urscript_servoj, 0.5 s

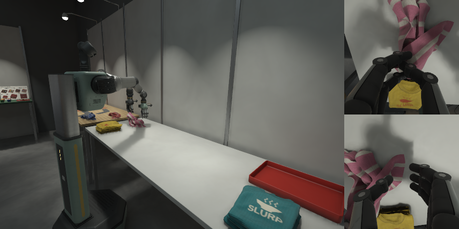R joints 97 -17 -135 37 -63 41 -97, 653 37 120, -1 0 -100, -36 -93 1, 33, tips 0 -26 145, 23 24 146, 0 24 147, -23 24 146. L joints 108 25 -125 81 -65 20 -136, 614 209 152, -1 0 -100, -19 -98 0, 0, tips 0 3 142, 23 10 141, 0 -12 149, -23 11 141. Torso joints 763. Base. Camera -550 -1264 533, 78 59 -22, 61 -79 1
servoj([1.6897, -0.3052, -2.3614, 0.6532, -1.0925, 0.7135, -1.6886]) # right
rq_move(188) # right
set_thumb([0.000, -0.026, 0.145]) # right
set_index([0.023, 0.024, 0.146]) # right
set_middle([0.000, 0.024, 0.147]) # right
set_ring([-0.023, 0.024, 0.146]) # right
servoj([1.8816, 0.4431, -2.1830, 1.4108, -1.1422, 0.3521, -2.3718]) # left
rq_move(255) # left
set_thumb([0.000, 0.003, 0.142]) # left
set_index([0.023, 0.010, 0.141]) # left
set_middle([0.000, -0.012, 0.149]) # left
set_ring([-0.023, 0.011, 0.141]) # left
set_torso([0.763])
set_base([0.000, 0.000, 0.0000])

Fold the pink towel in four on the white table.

servoj([1.6985, -0.3007, -2.3519, 0.6592, -1.1031, 0.7116, -1.6948]) # right
rq_move(189) # right
servoj([1.9703, 0.4470, -2.1651, 1.4234, -1.2134, 0.4164, -2.3849]) # left
set_thumb([0.000, -0.012, 0.133]) # left
set_middle([0.000, 0.008, 0.140]) # left
set_ring([-0.023, 0.012, 0.141]) # left
set_torso([0.713])
set_base([0.000, 0.000, -0.0005])
